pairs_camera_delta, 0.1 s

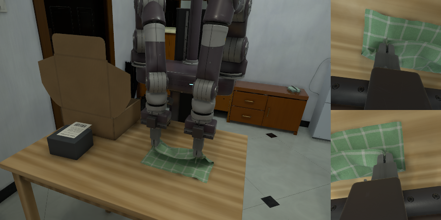R -36 114 804, -4 91 42, -94 -18 31, 2. L 109 142 753, -4 91 41, -93 -18 31, 2. Base. Camera 510, 4 -91 -41

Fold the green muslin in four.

R: position x=-5 y=+17 z=-4 rotation rx=-0.2 ry=+0.0 rz=+0.1 grip=+2 | L: position x=-5 y=+17 z=-5 rotation rx=-0.2 ry=+0.0 rz=+0.1 grip=+1 | base forward=+0 left=+0 turn_left=+0.0
